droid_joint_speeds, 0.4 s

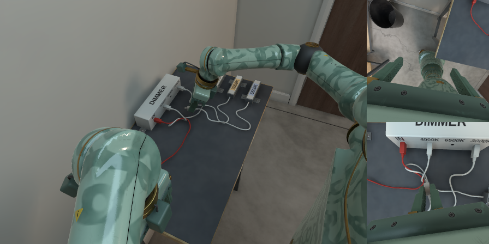R joints 73 58 -60 103 100 -96 53, 558 -306 69, 34 12 -93, 28 -96 -2, 12. L joints 146 37 -108 107 164 -111 100, 415 161 293, 1 0 -100, 0 -100 0, 110. Torso joints 292. Base. Camera 272 256 743, 32 -56 -77, -90 -43 -7

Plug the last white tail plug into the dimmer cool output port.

[0.05, -0.28, -0.03, -0.66, -0.28, 0.06, 0.19, 1.00, 0.00, 0.00, 0.00, 0.00, 0.00, 0.00, 0.00, 0.00, 0.000, 0.000, 0.000, 0.000]
